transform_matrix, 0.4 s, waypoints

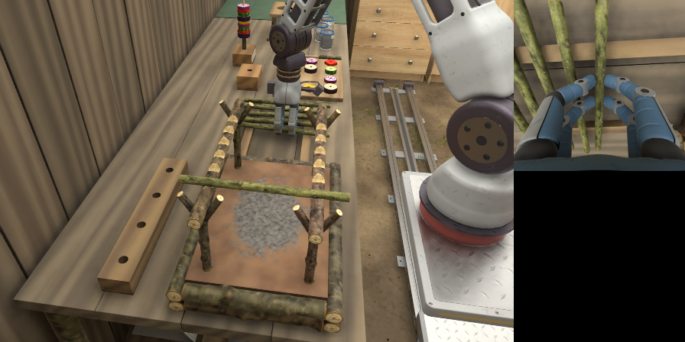R 661 -330 831, -1 0 -100, 2 100 0, 8, tips 19 -11 146, 18 13 146, -18 12 146, -18 -13 146. Camera 590 629 1435, 12 -78 -62, -99 -16 0
matrix: -1.000 0.015 -0.006 0.661 0.015 1.000 0.002 -0.330 0.006 0.002 -1.000 0.831; gripper: 0.008; thumb: 0.019 -0.011 0.146; index: 0.018 0.013 0.146; middle: -0.018 0.012 0.146; ring: -0.018 -0.013 0.146

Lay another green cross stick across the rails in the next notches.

matrix: -1.000 0.015 -0.006 0.661 0.015 1.000 0.002 -0.327 0.006 0.002 -1.000 0.867; gripper: 0.000; thumb: 0.019 0.006 0.139; index: 0.018 -0.009 0.135; middle: -0.018 -0.012 0.135; ring: -0.018 0.009 0.136
